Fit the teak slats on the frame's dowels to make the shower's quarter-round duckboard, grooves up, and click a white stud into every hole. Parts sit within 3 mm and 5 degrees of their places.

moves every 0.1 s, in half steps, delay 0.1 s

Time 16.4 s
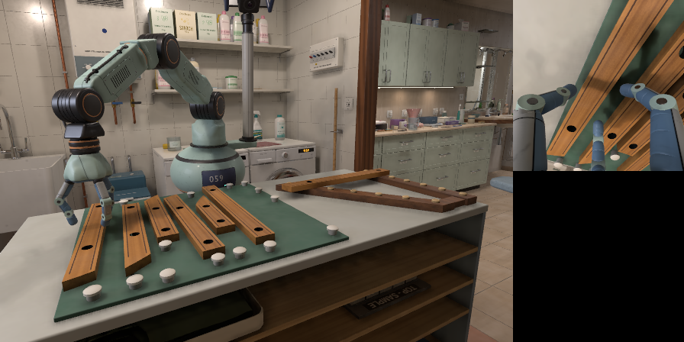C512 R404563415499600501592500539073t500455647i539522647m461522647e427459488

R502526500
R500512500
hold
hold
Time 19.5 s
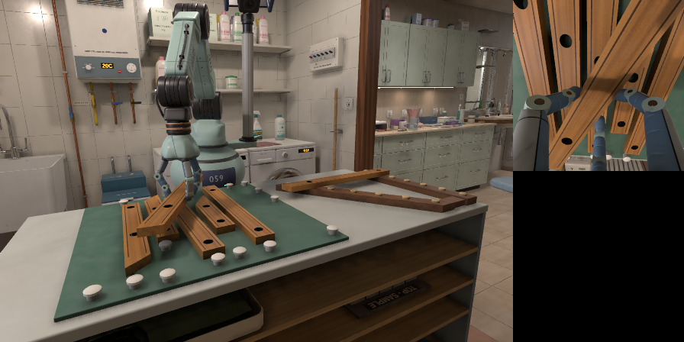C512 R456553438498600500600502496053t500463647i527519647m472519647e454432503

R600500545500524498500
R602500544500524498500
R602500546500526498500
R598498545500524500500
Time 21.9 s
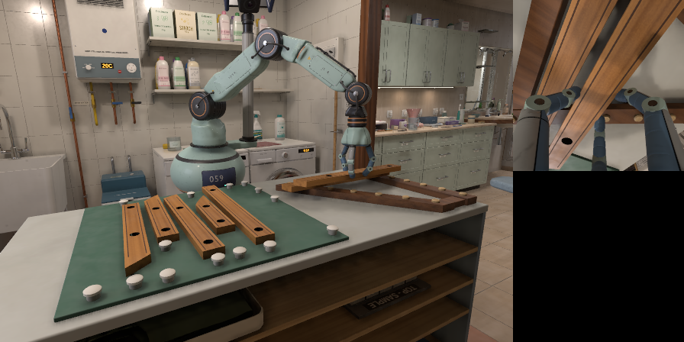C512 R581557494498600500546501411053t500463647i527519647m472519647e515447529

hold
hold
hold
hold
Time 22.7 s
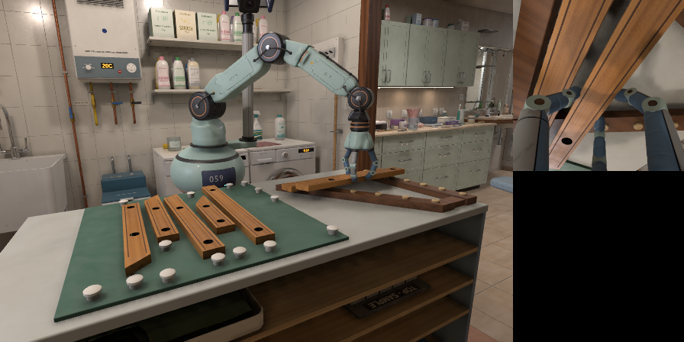C512 R582561494499600501544501410053t500463647i527519647m472519647e518451528

R500516502
R500514502
hold
hold
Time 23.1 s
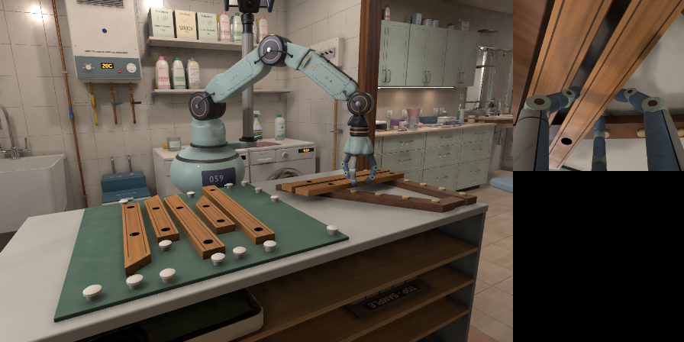C512 R582564494499600501545502411053t500463647i527519647m472518647e519453528

Rt500506498i504497499m497497499
Rt500509498i506495499m496496499
Rt500512496i508493498m495494498
Rt500516496i508490499m496492499
Rt500520494i505488499m497490499
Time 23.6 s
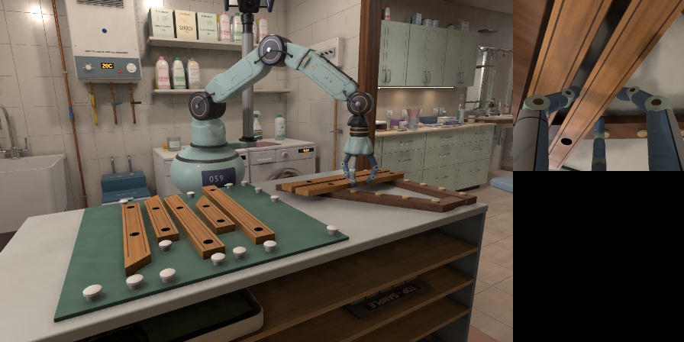C512 R582564494499600501545502410059t500462647i532519646m469519646e519453528

Rt500523493i501486499m499488500
R500502498t500511498i498495500m501495500
Rt500503500i499498500m500498500
Rt500499500i501501500m499501500
R500502500t500497500i503502500m497502500
Rt500497499i504502499m496502499
hold
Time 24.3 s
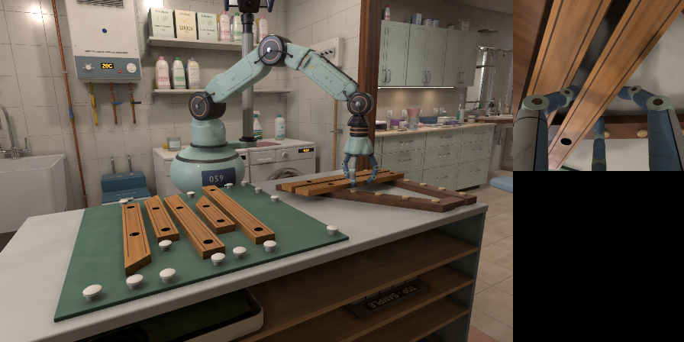C512 R582564494499600501545502411063t500460647i534521647m468520647e519453528

Ri501500500
Rt500498500m499500500
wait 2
R500496500t500497501
R498476500
R492454499500504500500
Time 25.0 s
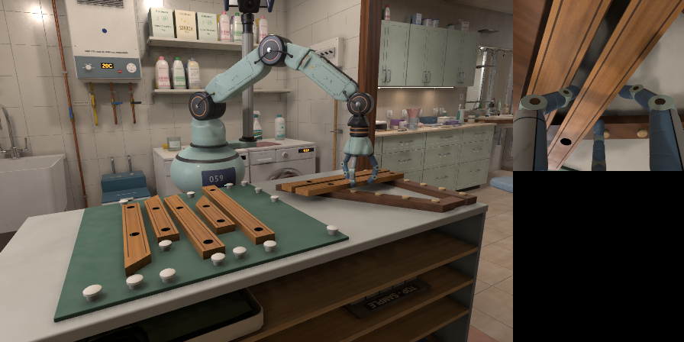C512 R582564494499600501545502411066t500459647i536521646m465521646e519453528

R467448488500514500500
R441456476500526500500t500501499
R424474467500534500500m499500500
R417492464500536502500i501500500
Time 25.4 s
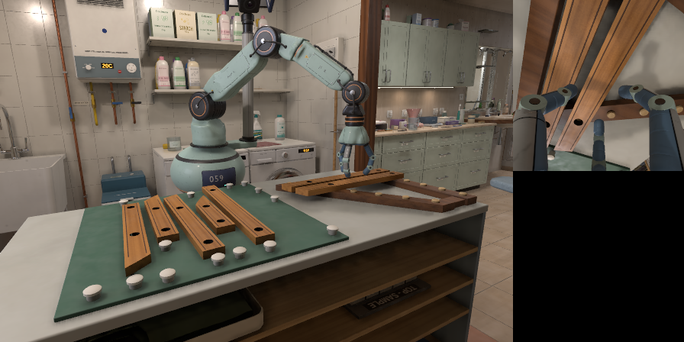C512 R573553491500600501532501405068t500457647i536521646m465521646e510442527

R413500463500538502500m499500501
R415500463500538500500
R415500465500536500500
R413500465500536502500
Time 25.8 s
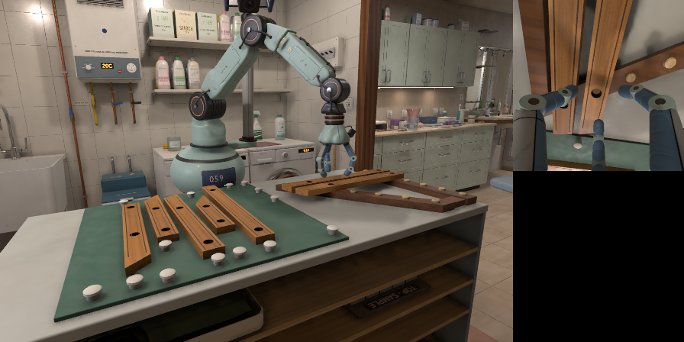C512 R555553483500600501505501400068t500458646i536521646m464521647e500435524

R413500463500538502500
R415500463500538502500
R417500466500536502500
R415498463498536502500
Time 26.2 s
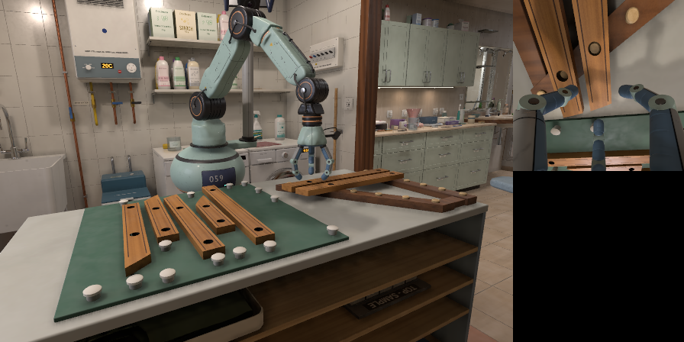C512 R536553475499600501477501403068t500458646i536521646m464521647e491430520

R413500463500538502500
R415500465500538500500
R415500465498536500500
R415498465500536502500
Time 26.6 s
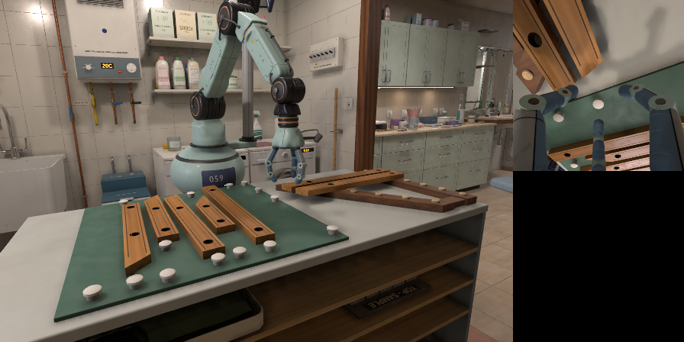C512 R520553468500600501453501412068t500458646i536521646m464521647e484428518

R415498463500538502500
R413500463500538502500
R415500463498536500500
R415502465498536500500
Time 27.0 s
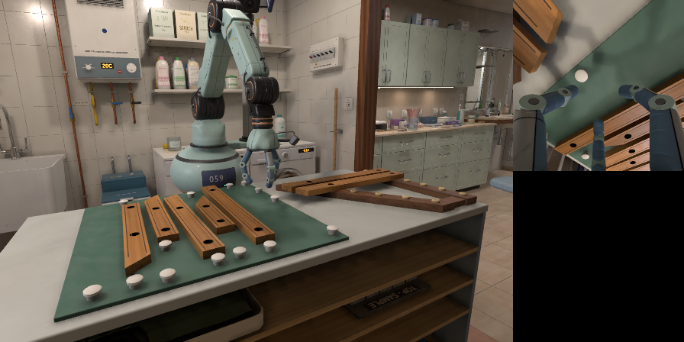C512 R499553460500600501428500431068t500458646i536521646m464521647e473427514

R415506465500536502500
R419512466500536502500
R434516473500530502500
R452514482500520502500
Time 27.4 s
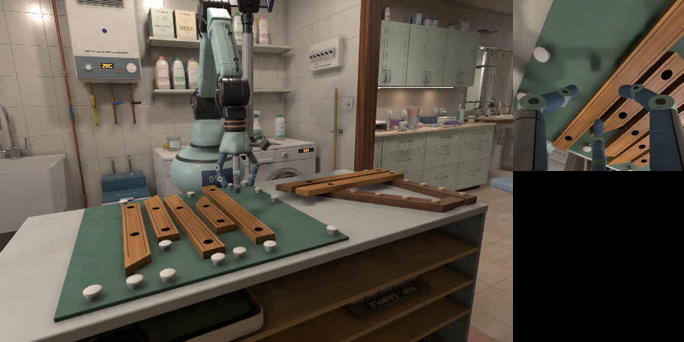C512 R483554453500600500413500450068t500458646i536521646m464521647e467428510

R475508490500510500500
hold
hold
hold
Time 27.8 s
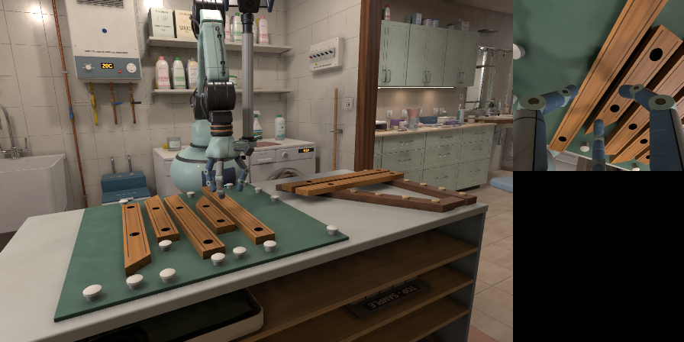C512 R476556450500600501409500459068t500458646i536521646m464521647e464429508

hold
R502516500t500497500i503501500m497501500
R504532503
R504538503
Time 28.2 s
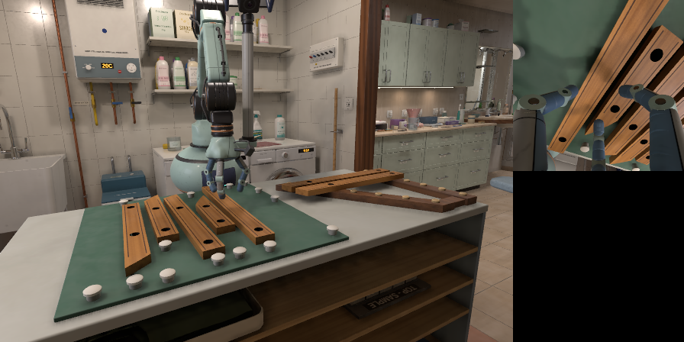C512 R476558451500600501409500458071t500456646i537522646m463522647e464431506

R502534500
R500530500498500500500
R500522500
R500510500
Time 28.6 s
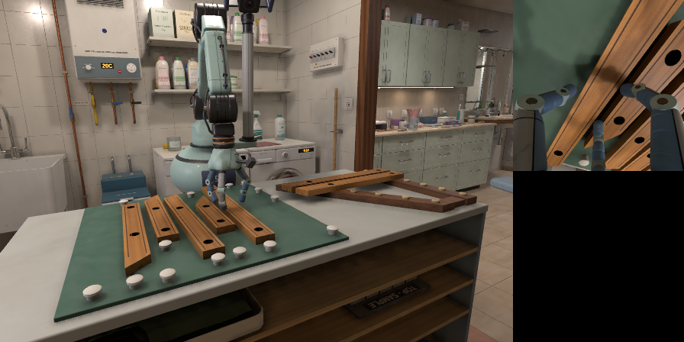C512 R477565451500600500409500458074t500455646i539522646m461522647e465434504

R502502500
R506500503
R508500503
R510502504
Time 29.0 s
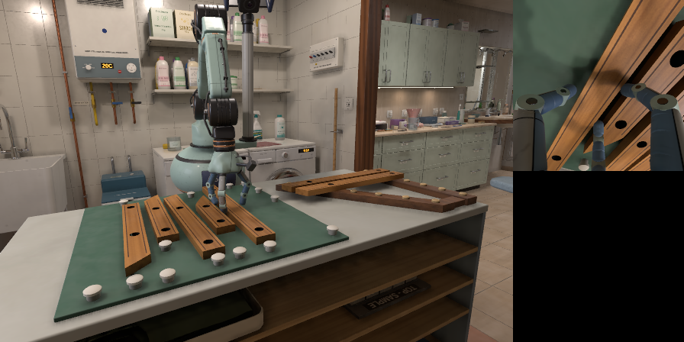C512 R477566451500600500409500458074t500455646i539523646m461523647e466434503

R510502504
R502504502
R496506499
R494506497
